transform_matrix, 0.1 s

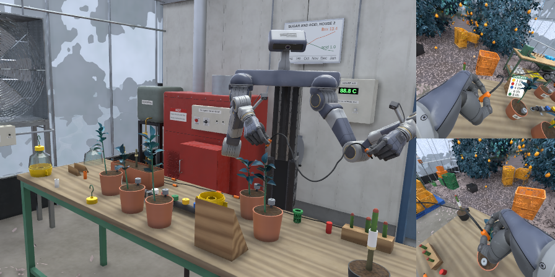R 520 67 372, -6 65 -76, 100 8 0, 3, tips 20 34 106, 20 57 108, 6 45 63, -10 43 56, -22 42 50. L 503 410 373, 3 -78 -62, -100 -3 0, 2, tips 18 -35 106, 18 -57 108, 6 -45 63, -10 -43 56, -22 -42 50. Base. Camera 1804 373 624, -90 -40 -18, -41 91 3
right matrix: -0.062 0.996 -0.056 0.520 0.755 0.084 0.650 0.067 0.653 -0.002 -0.758 0.372; gripper: 0.003; thumb: 0.020 0.034 0.106; index: 0.020 0.057 0.108; middle: 0.006 0.045 0.063; ring: -0.010 0.043 0.056; little: -0.022 0.042 0.050
left matrix: 0.019 -0.999 0.028 0.503 -0.623 -0.033 -0.781 0.410 0.782 -0.003 -0.624 0.373; gripper: 0.002; thumb: 0.018 -0.035 0.106; index: 0.018 -0.057 0.108; middle: 0.006 -0.045 0.063; ring: -0.010 -0.043 0.056; little: -0.022 -0.042 0.050
base: 0.000 0.000 0.000

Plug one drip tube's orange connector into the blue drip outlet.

right matrix: -0.063 0.996 -0.055 0.518 0.748 0.084 0.659 0.053 0.661 0.000 -0.750 0.363; gripper: 0.001; thumb: 0.020 0.046 0.100; index: 0.021 0.046 0.100; ring: -0.010 0.044 0.056
left matrix: 0.014 -1.000 0.025 0.502 -0.620 -0.029 -0.784 0.400 0.784 -0.005 -0.621 0.367; gripper: 0.000; thumb: 0.019 -0.048 0.098; index: 0.021 -0.043 0.099; ring: -0.010 -0.044 0.055
